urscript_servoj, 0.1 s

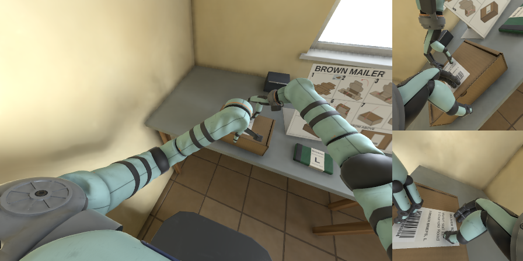R joints 73 21 -42 46 108 -72 -7, 628 -4 91, -19 23 -96, 57 81 8, 35, tips 16 14 104, 18 64 105, 3 61 105. L joints 48 10 -33 103 56 -126 86, 500 15 89, -7 1 -100, -99 13 7, 51, tips 12 -8 105, 18 -71 105, 4 -73 105. Torso joints 231. Base. Head 21 44. Camera 137 30 549, 56 26 -79, 36 -93 -5
servoj([1.2828, 0.3588, -0.7293, 0.7958, 1.8829, -1.2632, -0.1295]) # right
rq_move(143) # right
set_thumb([0.016, 0.014, 0.104]) # right
set_index([0.018, 0.064, 0.105]) # right
set_middle([0.003, 0.061, 0.105]) # right
servoj([0.8367, 0.1821, -0.5684, 1.7935, 0.9828, -2.2076, 1.5003]) # left
rq_move(93) # left
set_thumb([0.012, -0.008, 0.105]) # left
set_index([0.018, -0.071, 0.105]) # left
set_middle([0.004, -0.073, 0.105]) # left
set_torso([0.231])
set_base([0.000, 0.000, 0.0000])
set_head([0.3733, 0.7755])

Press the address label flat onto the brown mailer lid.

servoj([1.3253, 0.3084, -0.7072, 0.6430, 1.9012, -1.2693, -0.2233]) # right
set_thumb([0.009, 0.015, 0.104]) # right
set_middle([0.002, 0.063, 0.106]) # right
servoj([0.8382, 0.1814, -0.5685, 1.7745, 0.9865, -2.1989, 1.4943]) # left
rq_move(96) # left
set_thumb([0.013, -0.007, 0.105]) # left
set_index([0.019, -0.069, 0.105]) # left
set_middle([0.003, -0.071, 0.106]) # left
set_base([0.000, 0.000, 0.0005])
set_head([0.3756, 0.7755])
